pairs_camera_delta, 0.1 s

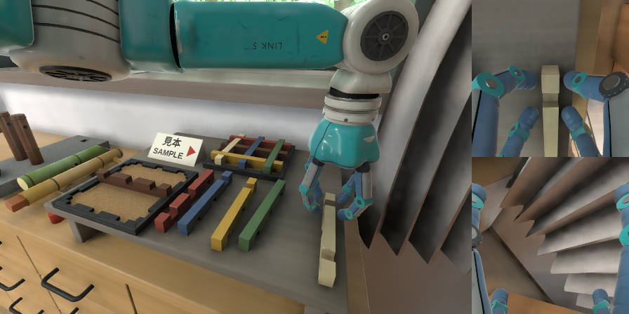R 344 35 239, 5 18 98, 99 8 -7, 126, tips 0 -73 123, 72 0 123, 0 72 123, -72 0 123. L 139 66 333, 1 90 44, 92 -18 35, 36, tips 0 25 123, 25 0 123, 0 -25 123, -24 0 123. Base. Camera 316, 0 -90 -44

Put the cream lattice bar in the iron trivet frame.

R: position x=+0 y=+0 z=+0 thumb thumb_x=+0 thumb_y=+0 thumb_z=+0 index index_x=+0 index_y=+0 index_z=+0 middle middle_x=+0 middle_y=+0 middle_z=+0 ring ring_x=+0 ring_y=+0 ring_z=+0 | L: position x=+0 y=+0 z=+0 grip=-10 thumb thumb_x=+0 thumb_y=-6 thumb_z=+0 index index_x=-4 index_y=+0 index_z=+0 middle middle_x=+0 middle_y=+4 middle_z=+0 ring ring_x=+4 ring_y=+0 ring_z=+0 | base forward=+0 left=+0 turn_left=+0.0
